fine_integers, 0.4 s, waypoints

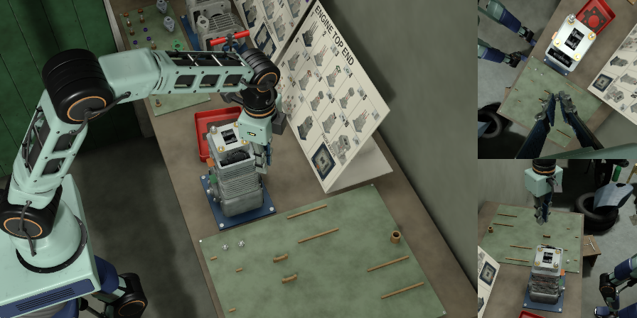R 511 14 275, 0 -1 -100, 65 76 0, 12. Base. Camera 258 -830 1469, 14 58 -80, 95 -31 -7
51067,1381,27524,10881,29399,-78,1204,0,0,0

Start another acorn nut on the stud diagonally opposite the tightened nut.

50062,9908,27953,3233,31172,-110,19,3,2,0
